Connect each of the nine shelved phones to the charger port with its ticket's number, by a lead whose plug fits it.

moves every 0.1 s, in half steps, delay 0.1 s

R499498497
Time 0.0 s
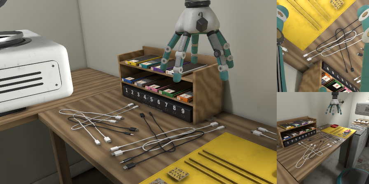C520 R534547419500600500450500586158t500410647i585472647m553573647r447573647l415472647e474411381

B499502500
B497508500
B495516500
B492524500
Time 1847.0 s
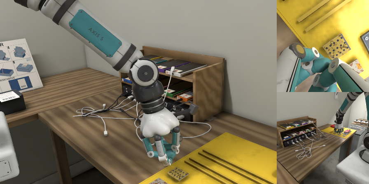C520 R513607407522597488426509433007t500494632i479507590m508511634r514502615l510491615e420482411

hold
hold
R498480499r497485484l506514484
R498458499
R499436502
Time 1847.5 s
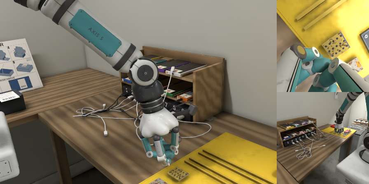C520 R513604407522597487426508433006t500495631i479507590m508511634r514502614l510491615e417481411

R500426504499496497500
R499426518497486496500
R500432530497478496500
R502438538497472494500
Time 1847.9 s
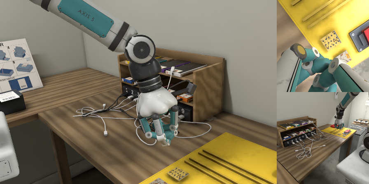C520 R513588410525596488431509428006t500495631i479507589m508511634r514502614l510491615e408477412

R502440542498468492500
R501442544499466490500
R500442541499468490500
R500442541500468491500
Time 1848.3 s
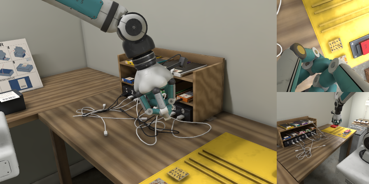C520 R514576419534594493451511414006t500495631i479507589m508511634r514502614l510491615e399475412

R501442544500468491500
R502448545500466491500
R502458547499466493500
R500472553499468493500
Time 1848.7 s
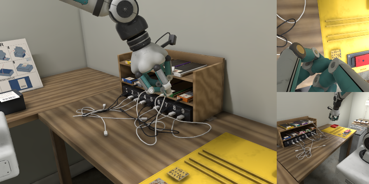C520 R514564430540591502475513404006t500495632i479507589m508511634r514502614l510491615e394473413

R498482556499468493500
R497486558502466492500
R497488558502466492500
R499488559501466494500
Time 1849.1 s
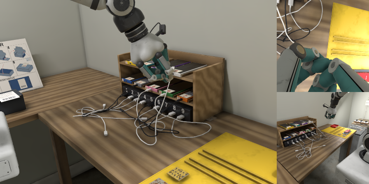C520 R514560443544589513501514401006t500495631i479507589m508511634r514502614l510491615e392473413

R500488557501466494500
R500488557502466492500
R498486556502468492500
R497486558504468493500
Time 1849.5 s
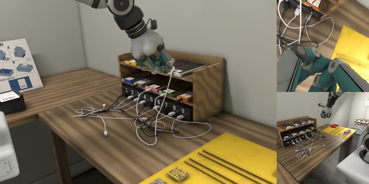C520 R514557456544587524527513405006t500495631i479507589m508511634r514502614l510491615e393473414

R498488556504468493500
R500490546503472495500
R500492532502480497500
R499496513503490499500
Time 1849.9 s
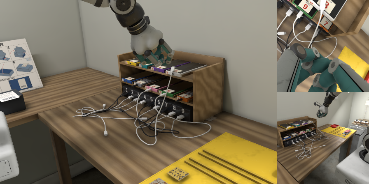C520 R514555467541584534546513412006t500495631i479507589m508511634r514502614l510491615e395474415

hold
hold
hold
R498498499
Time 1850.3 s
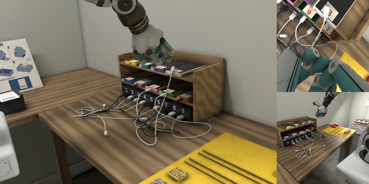C520 R514555469540584537550514414006t500495632i479507589m508511634r514502614l510491615e396474416

Rt500509504m505506507
Rt500493509
Rt500479507m505506507r497485485
Rt500482504m504506506
Rt500480503m504506505
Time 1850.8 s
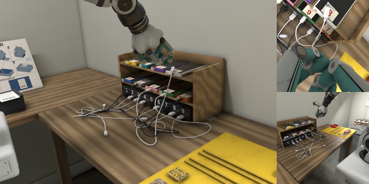C520 R514555470540584537550514414015t500488640i479507589m513517641r514502614l510491615e396474416

Rt500477503m503505504
Rt500480502
Rt500487501
Rt500494501
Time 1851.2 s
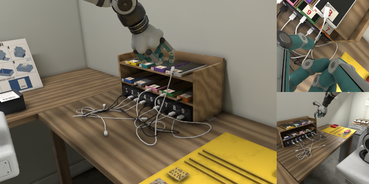C520 R514555470540584537550514414038t500461644i479507589m517523646r514502614l510491615e396474416

hold
Rt500497502
hold
Rt500498501
Rt500521501m495493501
Rt500523500m495493500
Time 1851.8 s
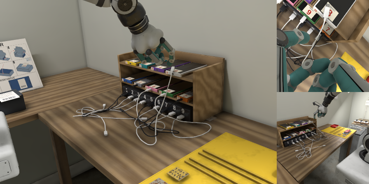C520 R514555470540584537550514414043t500453646i479507589m517523646r514502614l510491615e396474416

Rt500520500m496494500
Rt500508499
hold
hold
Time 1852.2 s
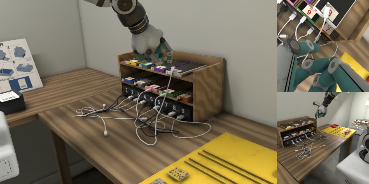C520 R514555470540584537550514414022t500477646i479507589m512516647r514502614l510491615e396474416

hold
Rt500501500
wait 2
R503502506
R508506518
R513512530
R516516537
